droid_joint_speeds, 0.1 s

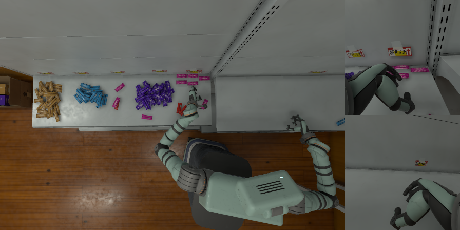R joints 2 65 10 129 76 -61 79, 468 -298 127, 16 60 -79, 96 -26 0, 22, tips 13 15 90, 13 63 92, 5 36 62. L joints 20 35 -10 119 35 -79 106, 550 244 39, 39 -48 -79, -78 -63 -1, 22, tips 14 -15 90, 13 -63 91, 5 -37 62. Torso joints 151. Base. Camera 333 355 1174, 4 2 -100, 19 -98 -1

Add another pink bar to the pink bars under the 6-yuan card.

[0.00, 0.00, 0.00, 0.00, 0.00, 0.00, 0.00, 0.72, 0.000, 0.000, 0.000, 0.000, 0.000, 0.000, 0.000, 0.000, 0.000, -0.12, -0.70, -0.13, 0.36, -0.76, -0.92, 0.72, 0.72, 0.000, 0.000, 0.000, 0.000, 0.000, 0.000, 0.000, 0.000, 0.000, 0.000, 0.000, 0.000, 0.00]
